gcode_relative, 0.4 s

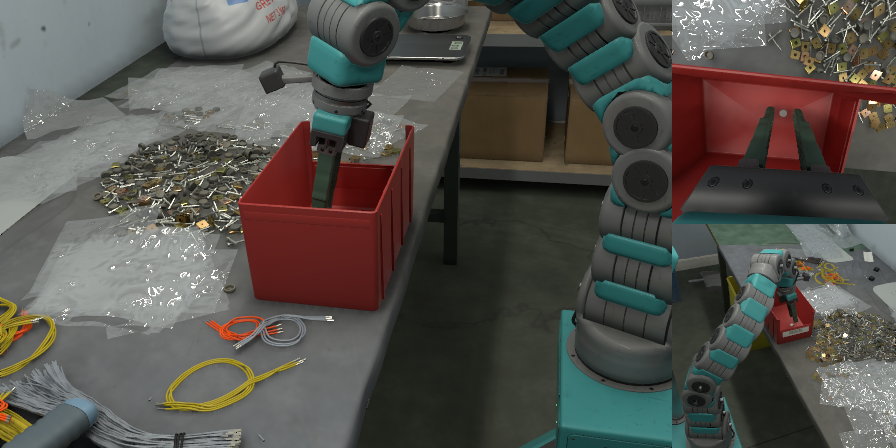R 460 202 797, 22 1 -98, 1 -100 -1, 28. Camera 204 1010 1239, 25 -84 -48, -97 -25 -6

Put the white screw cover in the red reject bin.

G91 G1 X-4.0 Y-0.2 Z78.5 A-0.1 B-3.2 C0.1 S46.3
